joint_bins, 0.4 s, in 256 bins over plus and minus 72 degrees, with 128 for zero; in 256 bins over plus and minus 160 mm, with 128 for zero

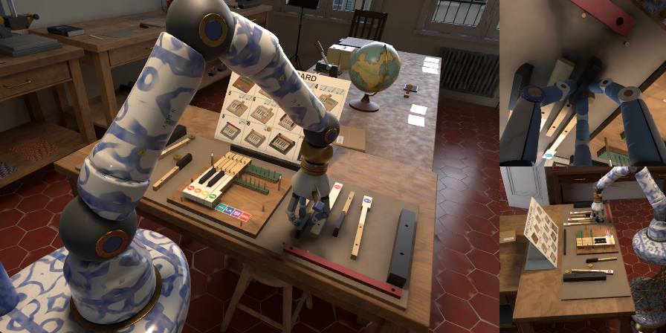R joints 22 28 -11 107 8 45 -127, 441 -229 40, 1 0 -100, 1 100 0, 21, tips 0 -18 147, 16 9 147, -16 9 146. Torso joints 495. Base. Camera -172 -371 585, 75 37 -55, 47 -88 5

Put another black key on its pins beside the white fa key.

128 128 128 128 128 128 128 5 128 135 128 127 127 128 130 128 129 128 128 128 128
